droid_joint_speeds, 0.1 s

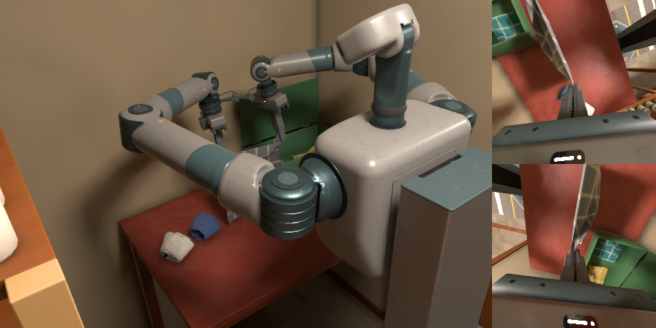R joints 98 26 -99 83 -82 98 -36, 654 -190 284, -12 -19 -97, 99 3 -13, 2. L joints 97 19 -96 80 -75 87 -45, 650 51 284, -13 -8 -99, -96 27 10, 2. Torso joints 795. Base. Camera -446 639 980, 74 -45 -50, -56 -83 -7

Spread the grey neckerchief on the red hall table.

[-0.11, 0.16, -0.03, 0.48, 0.04, -0.09, 0.32, 0.98, -0.10, 0.14, -0.06, 0.50, -0.04, -0.12, 0.33, 0.96, -0.007, 0.000, 0.000, 0.00]
